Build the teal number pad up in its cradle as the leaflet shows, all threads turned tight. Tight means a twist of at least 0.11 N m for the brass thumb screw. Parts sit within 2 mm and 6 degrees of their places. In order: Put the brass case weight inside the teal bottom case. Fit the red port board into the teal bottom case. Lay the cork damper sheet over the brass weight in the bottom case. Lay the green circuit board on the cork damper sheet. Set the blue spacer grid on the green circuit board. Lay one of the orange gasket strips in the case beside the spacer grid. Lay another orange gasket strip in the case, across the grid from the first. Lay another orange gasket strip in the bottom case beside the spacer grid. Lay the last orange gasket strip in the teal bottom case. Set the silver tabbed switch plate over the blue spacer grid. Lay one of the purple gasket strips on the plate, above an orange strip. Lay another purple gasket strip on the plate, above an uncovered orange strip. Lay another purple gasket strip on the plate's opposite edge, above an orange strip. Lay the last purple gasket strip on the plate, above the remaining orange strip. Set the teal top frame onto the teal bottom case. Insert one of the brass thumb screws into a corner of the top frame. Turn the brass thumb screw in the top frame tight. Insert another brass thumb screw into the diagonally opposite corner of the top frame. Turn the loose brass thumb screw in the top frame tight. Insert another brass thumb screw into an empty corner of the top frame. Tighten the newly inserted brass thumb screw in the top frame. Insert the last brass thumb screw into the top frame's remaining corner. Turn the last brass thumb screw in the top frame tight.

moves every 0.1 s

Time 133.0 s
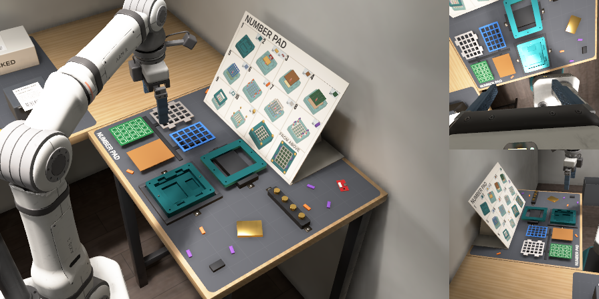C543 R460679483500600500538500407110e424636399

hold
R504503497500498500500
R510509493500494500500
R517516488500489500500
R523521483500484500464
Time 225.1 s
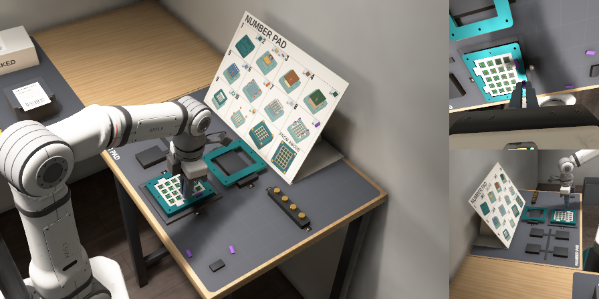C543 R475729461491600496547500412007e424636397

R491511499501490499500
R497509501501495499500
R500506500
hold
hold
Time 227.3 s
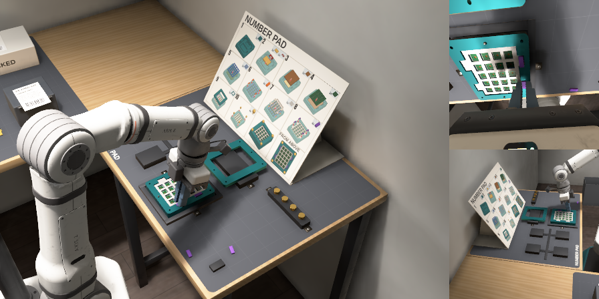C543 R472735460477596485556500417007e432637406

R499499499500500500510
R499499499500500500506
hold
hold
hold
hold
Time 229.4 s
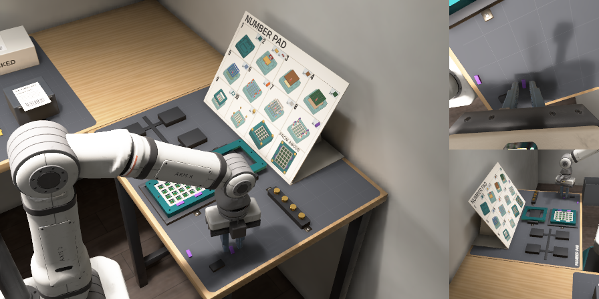C543 R503739430500600500596501529022e429636397

R500502501500499499500
hold
R500499500500500500500
hold
R500500500
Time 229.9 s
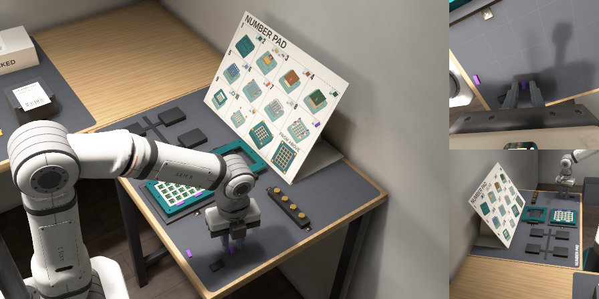C543 R504739430500600500595500530022e429636397

R500503499
R500506499500499500478
R500505499
hold
hold
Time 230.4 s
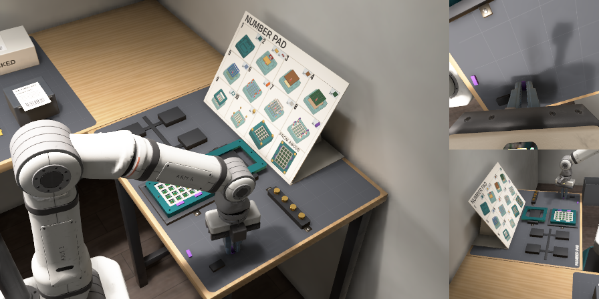C543 R504741430500600500595500531010e429636398

hold
hold
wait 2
R500491500501505501500
R499481501502510501500
R495472507503516501500
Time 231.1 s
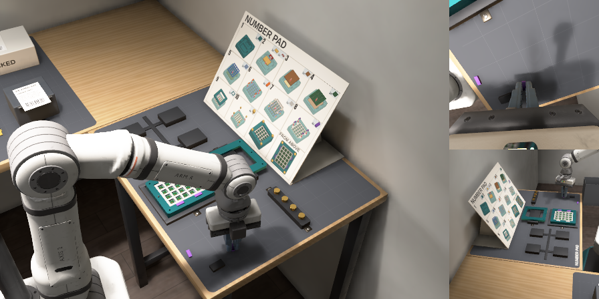C543 R503738430499600501597500524007e428636397

R490469516503521501500
R481475531503523501500
R474484544503523500500
R470493551503523500500
R469497552504523500500
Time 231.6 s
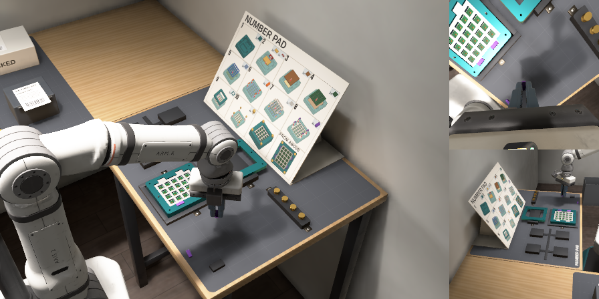C543 R493727448501600506599500484007e421636394

R470500552505523499500
R470500551504523499500
R470500551504523499500
R470501551504523499500
R473502546504523498500
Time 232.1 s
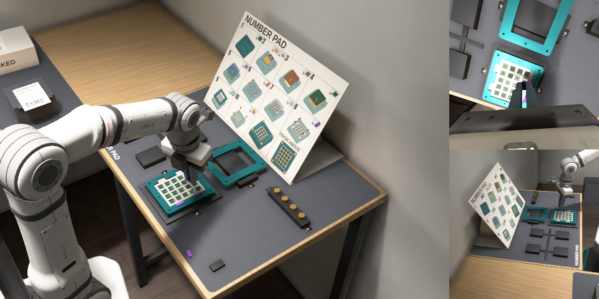C543 R479726472506599511586500449007e423636396

R477504540503523498500
R484508529503523498500
R491513518503522498500
R496513508503516498500
R499510503501508499500
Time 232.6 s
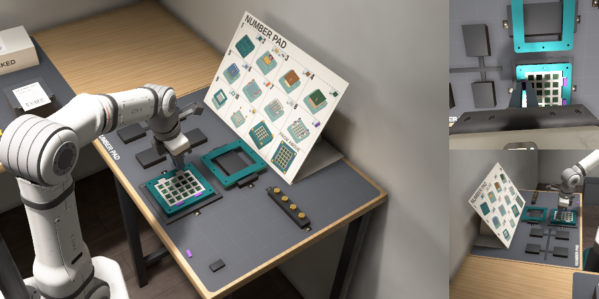C543 R470731488515598512557501418007e426636403

R500505500
hold
hold
R500500500
R500501500
R500504500
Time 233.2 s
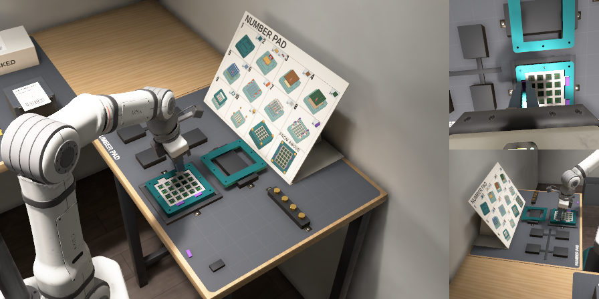C543 R470733488516598511555501417007e426636404

R499507501
R499507501
R499506500
hold
R499501499499500501500
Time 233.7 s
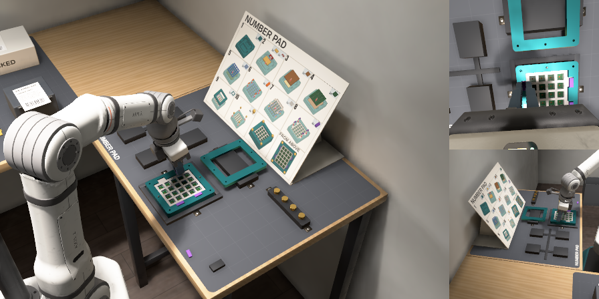C543 R470735488516598511556501417007e427637405

R498500499497500505500
R499501500494500508500
R500501500493500510500
R499501500493500510500
R499500500496500507500
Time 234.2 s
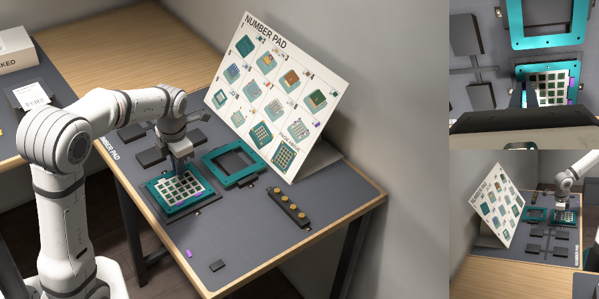C543 R469736488504600503555501417007e430638411

hold
R500499499500500500500
hold
R500500499499500500510
R499500500500500500506
R499500500
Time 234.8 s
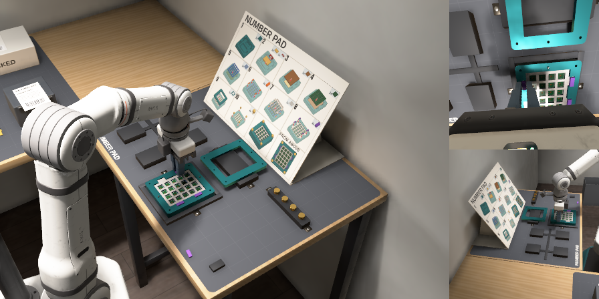C543 R469736488500600501555501417014e431638412

hold
hold
hold
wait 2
R500491499500495500500
R501482496500489500500
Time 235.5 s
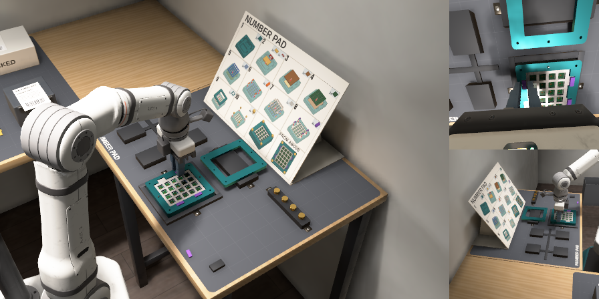C543 R469736488500600501556501417013e431638412

R503478483500483500500
R505482469499479500509
R507488457500477500500
R509494451500476500500
R509497448500475500500
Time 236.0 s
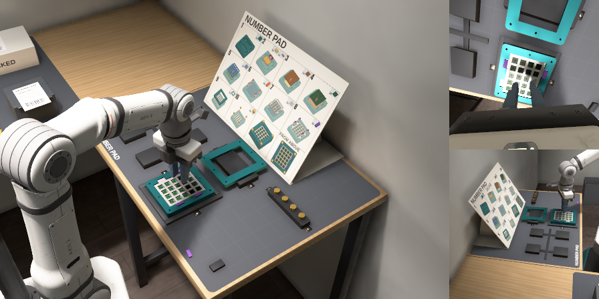C543 R472727471499600501583501445022e424636398

R509499448499475500500
R508500448499476500500
R509501448499476499500
R509502448500476499500
R509504449499476500500
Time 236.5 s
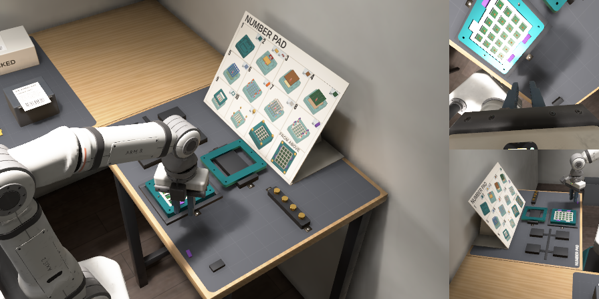C543 R476727444500600501599500486022e411637385

R508511455499476500500
R506518463499475500500
R504523477499475500500
R502523489499477499500
R501518497500484499500
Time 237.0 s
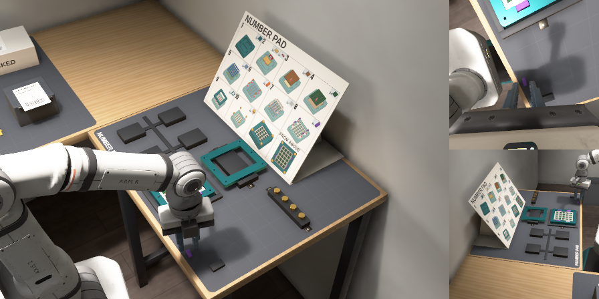C543 R479736428500600500595500530022e406638385

R500511499500492500500
R501506500
hold
R500500500
hold
hold
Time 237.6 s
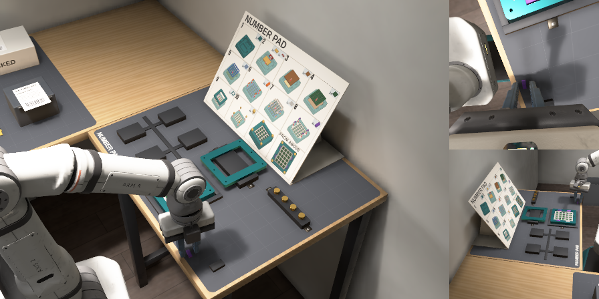C543 R479739427500600500593500537022e408637386

R500503500500499500500
R500506500500498500478
hold
hold
R500500500
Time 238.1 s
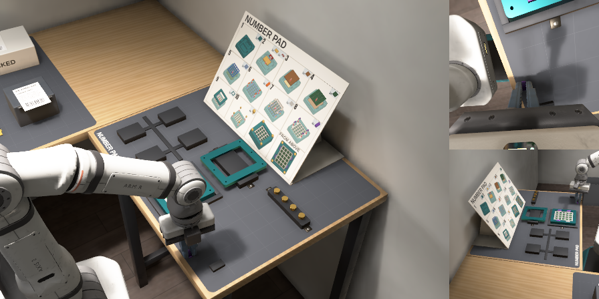C543 R479741427500600500592500538008e409637387

hold
hold
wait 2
R500491500501505500500
R499481502502512500500
R496472508503520500500
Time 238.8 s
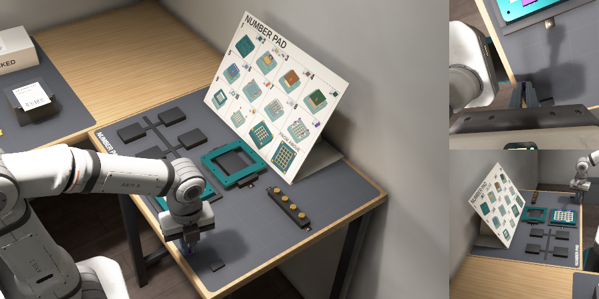C543 R479737428500600501595500531007e406637386

R493469518504525501500
R487475535504528501500
R481485550504528501500
R477494558504528500500
R476498560505528499500
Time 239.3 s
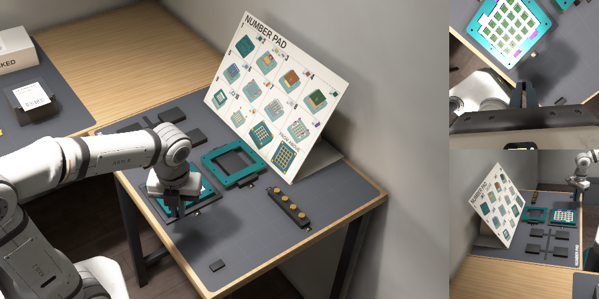C543 R471727447502600507598499482007e408638381

R476500560505528499500
R478501559505528499500
R480503552504529499500
R484505544504529498500
R489509531504528497500
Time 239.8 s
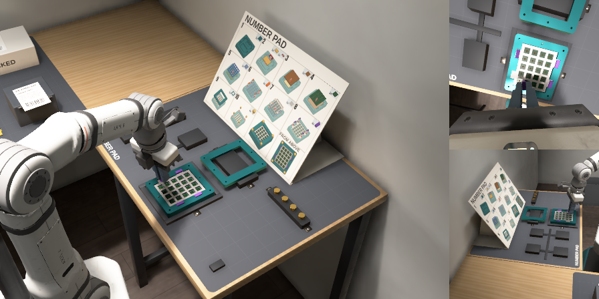C543 R460727475510599511577499436007e420636389

R494513520504526497500
R497513509503519498500
R499510503502510499500
R500505500
R501502500
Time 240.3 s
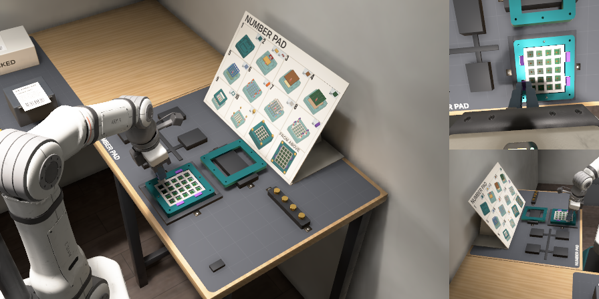C543 R459733481516598512556500417007e422636394

hold
hold
R499503500499500501500
R499506500
R500506500
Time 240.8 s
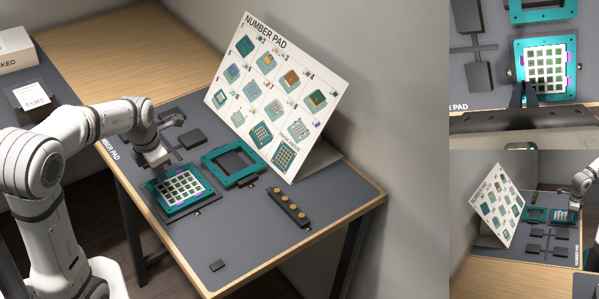C543 R459734481516598511556500417007e422636395

R500505500
R499503500
hold
R499500499497500504500
R499501500494500509500
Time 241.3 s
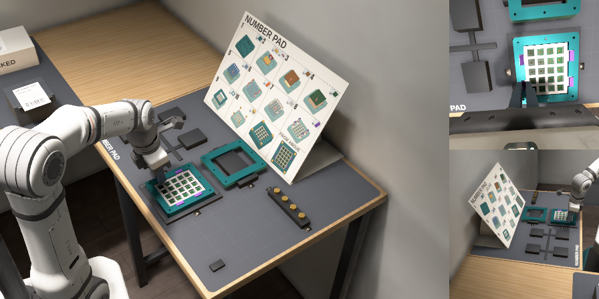C543 R458735481514599509556500417007e423636397

R499501500493500511500
R499501500493500510500
R499500499495500506500
hold
hold
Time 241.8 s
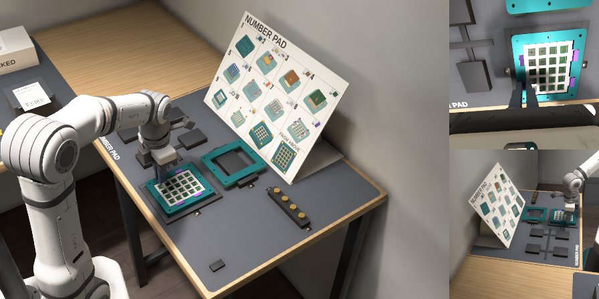C543 R458736481500600500556500417007e426636404

hold
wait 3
R500500499500500500510
R500500499500500500506
hold
hold
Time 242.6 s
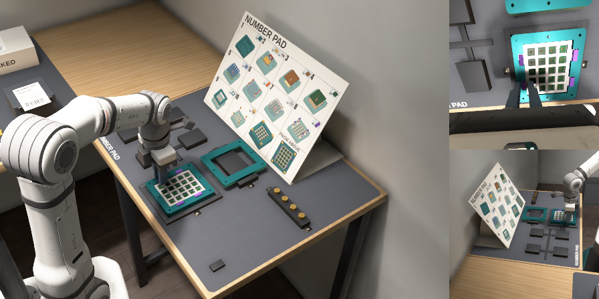C543 R458736481500600500556500417013e426636403

R500499501
hold
hold
hold
R500491499
R503482499
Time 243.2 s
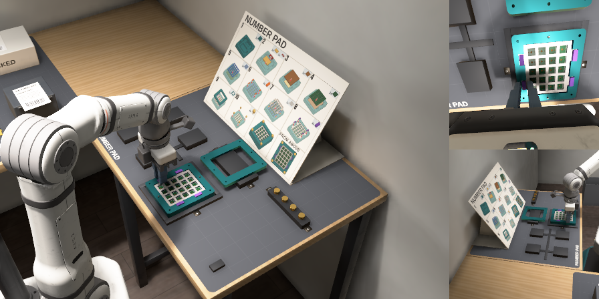C543 R458736481500600500556500417013e426636403

R516479501
R531483503500500501527
R544489504
R551494504500501500500
R554499504
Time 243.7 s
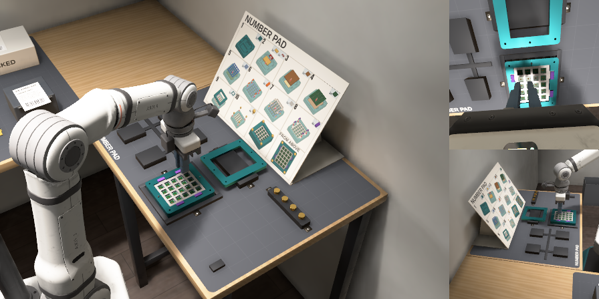C543 R475727482499600500555501417013e430637407

R555500504
R554500505
R553501505
R549503506
R543505507500501500500
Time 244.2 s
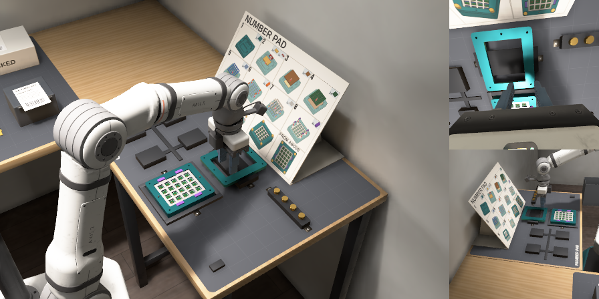C543 R501727484499600500555501416039e444641418

R528511507
R514517505
R504516502500500499500
R501512501
hold
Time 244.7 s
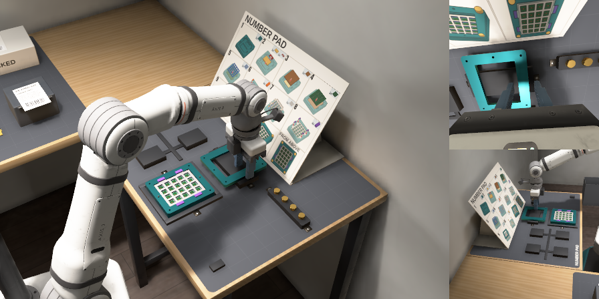C543 R511734486499600500554500416040e451644423

hold
R500500500
hold
R500501500
R500505500500499500500
R501509501500498499472
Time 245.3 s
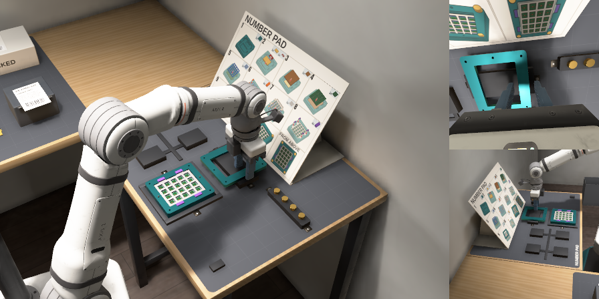C543 R511735486500600500555500416040e451645424

R501507501
R500503500
hold
hold
hold
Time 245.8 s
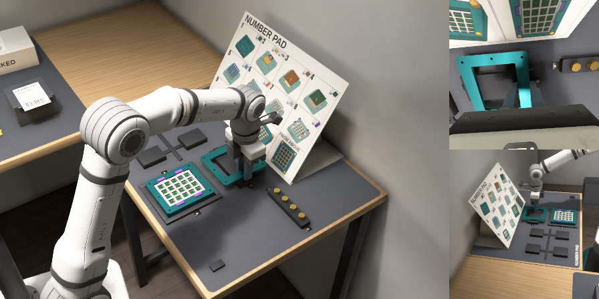C543 R512738487500600500556500417022e451645424

hold
hold
R499490499
R496481498
R486477491
R474478483
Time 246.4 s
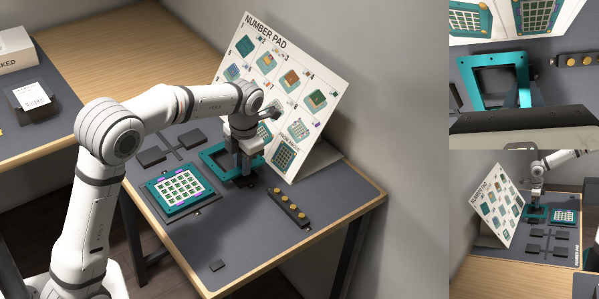C543 R509732485501600500556500417022e448643421

R460483474
R453489469
R454496469
R462501473
R473507481
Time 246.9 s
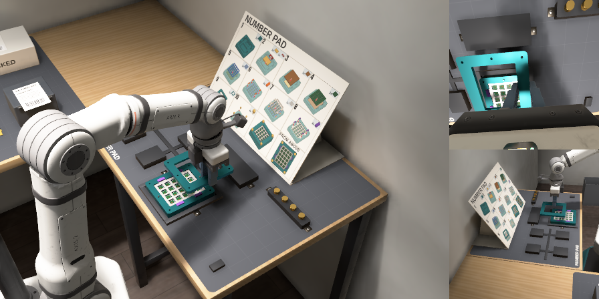C543 R488727471501600500556500417022e430637404

R483511489
R492512495
R497510498
R500505500
hold
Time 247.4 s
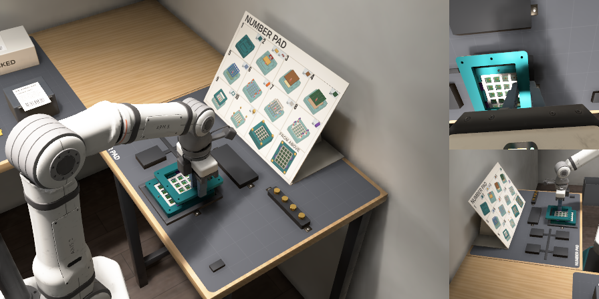C543 R483733468501600500556500417022e428636402

hold
R494500496500500501500
R488501492
R486501490
R489502492
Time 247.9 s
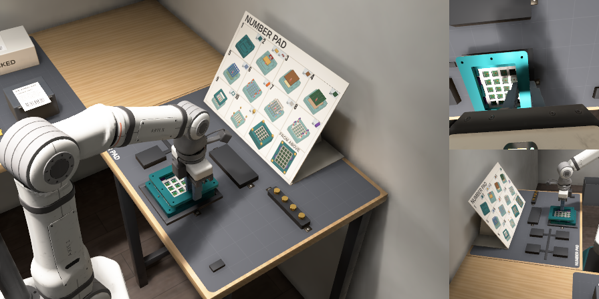C543 R479733465500600500556500417022e426636399

R493502496
R496502498
R499502499
R500502500
R500501500
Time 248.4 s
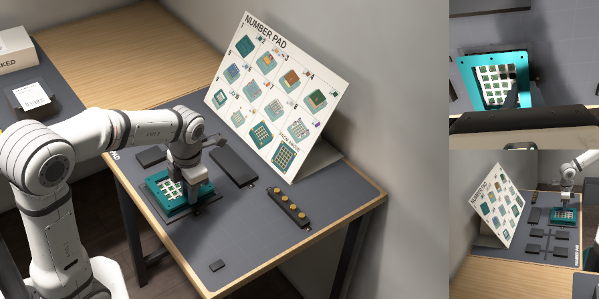C543 R477735464500600500556500417022e425636398

R499501500
R499502500
R499502500
R500503500
R500504500
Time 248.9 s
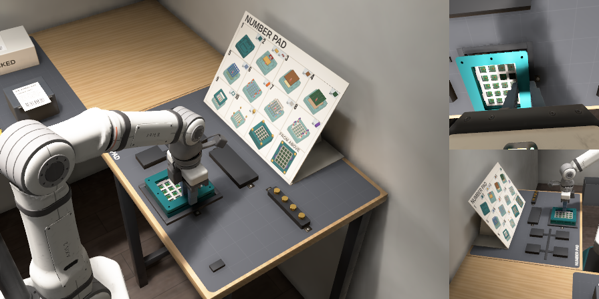C543 R477735464500600500556500417022e425636398

hold
hold
R500499500
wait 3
R500500500500500500510
R500500500500500500507
hold
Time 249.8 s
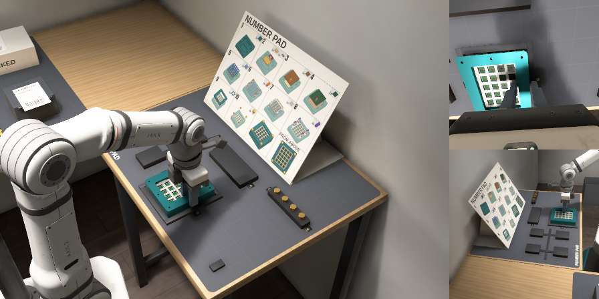C543 R478736464500600500556500417029e425636399

hold
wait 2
R500491500500494500500
R503483501500486500500
R516480502501477500500
R532483504500472500495
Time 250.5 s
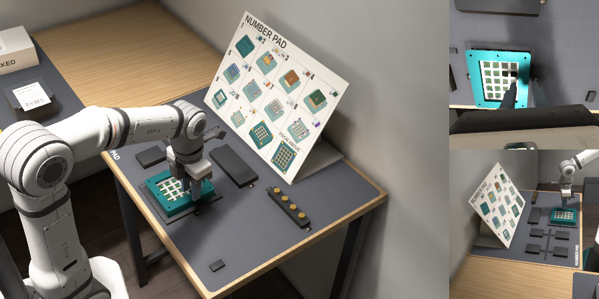C543 R480730464500600500570500429029e425636398

R545489505500469500500
R552494506500468500500
R556498507500468500500
R556500507500468500500
R556501507500468500500
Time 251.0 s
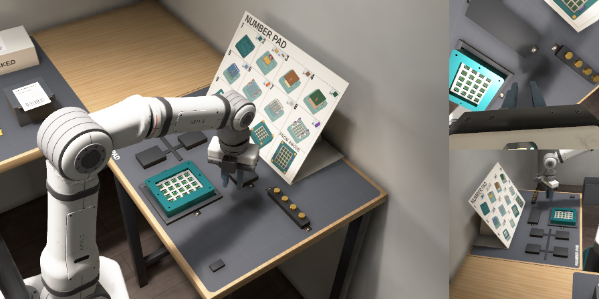C543 R507727467499600500598501478024e440639410

R555501507500468499500
R551502508500468499500
R543504508500468499500
R528511507501468499500
R514517505501470500500
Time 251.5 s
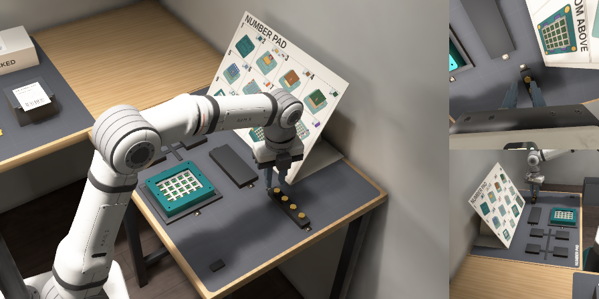C543 R531730471499600500593500536024e457646419

R505515503500479500500
R501511502500489499500
R499505500
hold
hold
